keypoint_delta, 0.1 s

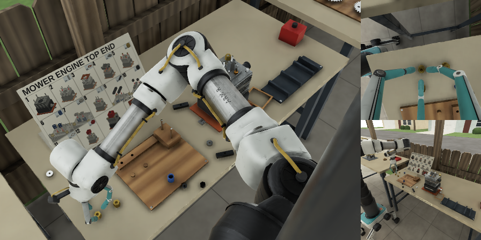R -255 978 424, 0 100 0, -6 0 100, 32, tips 0 -22 200, 19 11 200, -19 11 200. Base. Camera 1024, 0 79 62, 100 0 0

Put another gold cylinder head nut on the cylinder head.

R499529501503500505496500496i500500500m500500500 B500500500
